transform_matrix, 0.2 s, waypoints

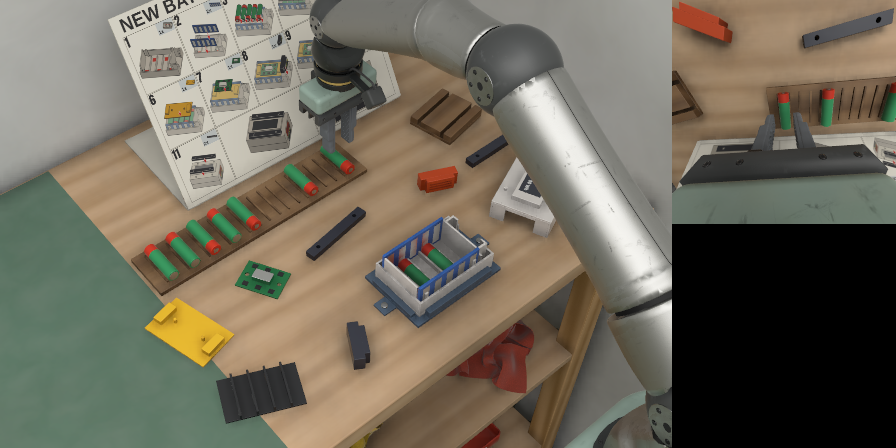R 713 -83 60, 0 0 -100, -1 100 0, 26. Base. Camera -104 582 1065, 51 -41 -75, -63 -78 0
matrix: -1.000 -0.013 0.002 0.713 -0.013 1.000 -0.001 -0.083 -0.002 -0.001 -1.000 0.060; gripper: 0.026
base: 0.000 0.000 0.000

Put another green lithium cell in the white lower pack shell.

matrix: -1.000 -0.014 0.001 0.713 -0.014 1.000 -0.001 -0.082 -0.001 -0.001 -1.000 0.043
